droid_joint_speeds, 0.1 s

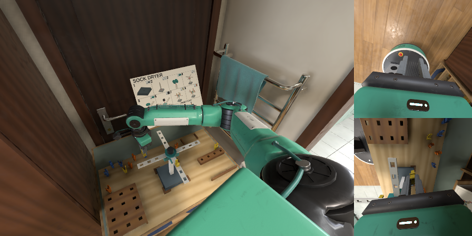R joints 59 41 -72 100 67 -91 -35, 574 -202 1056, 1 0 -100, 100 1 1, 11. L joints -50 -4 27 98 -157 53 -123, 4 401 704, 0 0 -100, 100 3 0, 30. Torso joints 859. Base. Head -38 42. Camera 119 -52 1658, 59 -46 -66, -61 -79 0

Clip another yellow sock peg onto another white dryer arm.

[-0.01, 0.28, 0.14, 0.47, 0.13, -0.19, 0.57, 0.93, 0.00, 0.00, 0.00, 0.00, 0.00, 0.00, 0.00, 0.73, 0.000, 0.000, 0.000, 0.00, 0.00, 0.00]
